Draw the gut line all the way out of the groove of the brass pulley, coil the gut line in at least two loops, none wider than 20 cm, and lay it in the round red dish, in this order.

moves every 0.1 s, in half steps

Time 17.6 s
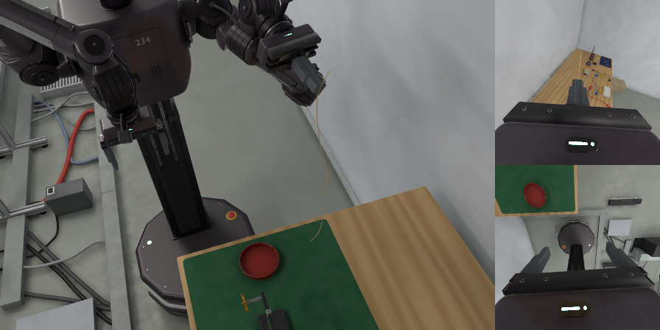C548 R424701440500600500405500470110e355599467 L524644420545531416414491450000e523700494

hold
hold
hold
hold
hold
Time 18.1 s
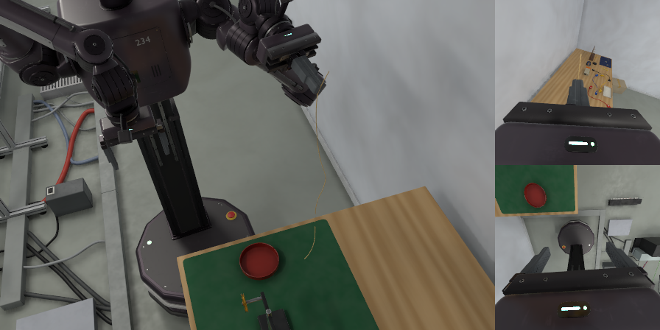C548 R424701440500600500405500470110e355599467 L524644420545531416414491450000e523700494

hold
hold
hold
hold
hold
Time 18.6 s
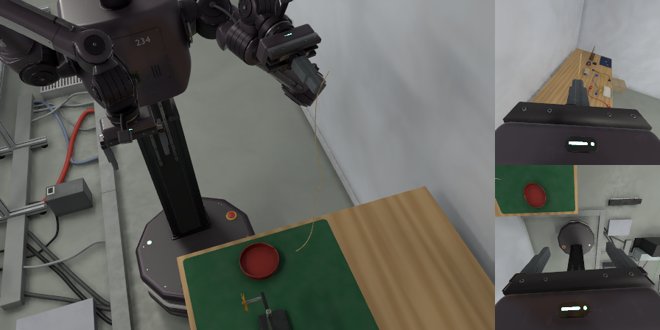C548 R424701440500600500405500470110e355599467 L524644420545531416414491450000e523700494

hold
hold
hold
hold
hold
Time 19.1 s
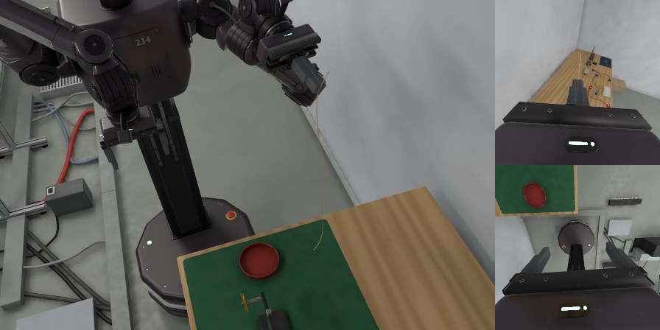C548 R424701440500600500405500470110e355599467 L524644420545531416414491450000e523700494

hold
hold
hold
hold
hold
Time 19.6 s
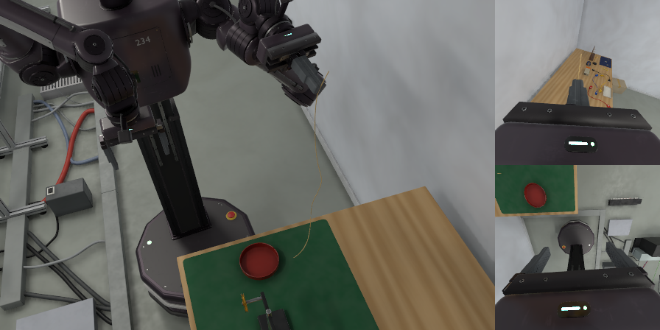C548 R424701440500600500405500470110e355599467 L524644420545531416414491450000e523700494

hold
hold
hold
hold
hold
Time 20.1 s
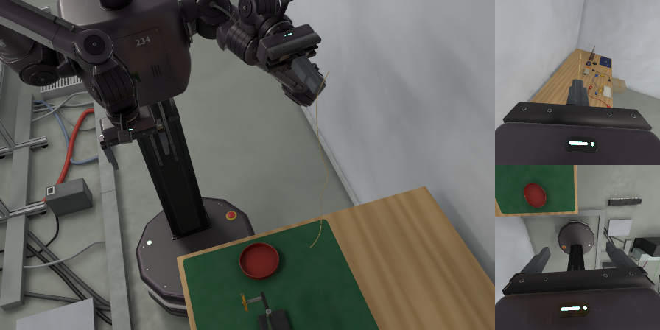C548 R424701440500600500405500470110e355599467 L524644420545531416414491450000e523700494

hold
hold
hold
hold
hold
